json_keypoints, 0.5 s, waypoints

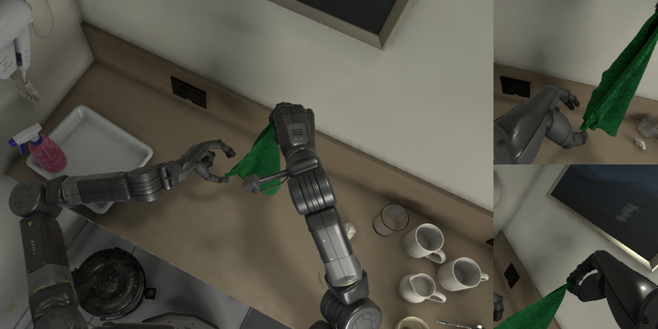R 623 8 440, 47 33 -82, 67 47 57, 0, tips 16 37 125, 25 47 125, 8 49 127, -10 43 56, -22 42 51. L 569 93 208, 30 -76 -57, -95 -29 -11, 52, tips 15 -13 124, 24 -80 125, 7 -81 125, -10 -40 66, -21 -39 59. Camera 168 -90 1258, 38 12 -92, 45 -89 6
{"right": {"points": [567.1, -31.0, 538.7, 616.5, 3.4, 434.4, 630.0, 12.8, 445.7], "thumb": [15.7, 37.1, 125.0], "index": [24.9, 47.5, 124.8], "middle": [8.3, 49.1, 126.6], "ring": [-10.0, 43.2, 55.9], "little": [-21.9, 41.8, 50.7]}, "left": {"points": [532.4, 185.2, 276.0, 534.5, 82.9, 203.6, 602.9, 104.0, 211.7], "thumb": [14.9, -13.4, 124.2], "index": [24.0, -80.2, 125.4], "middle": [6.6, -80.6, 125.4], "ring": [-10.1, -40.0, 66.1], "little": [-21.1, -39.0, 59.2]}}

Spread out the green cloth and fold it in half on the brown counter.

{"right": {"points": [567.8, -31.7, 538.4, 617.2, 2.6, 434.1, 630.6, 12.0, 445.5], "thumb": [17.6, 61.0, 115.4], "index": [20.4, 37.6, 120.4], "middle": [4.9, 37.0, 119.4], "ring": [-10.4, 42.8, 55.8], "little": [-21.4, 41.6, 51.2]}, "left": {"points": [525.6, 200.5, 286.0, 527.5, 98.2, 213.6, 595.9, 119.2, 221.7], "thumb": [15.2, -13.5, 124.0], "index": [24.0, -80.0, 125.4], "middle": [6.4, -81.1, 125.2], "ring": [-10.3, -40.2, 65.4], "little": [-20.7, -38.5, 58.6]}}
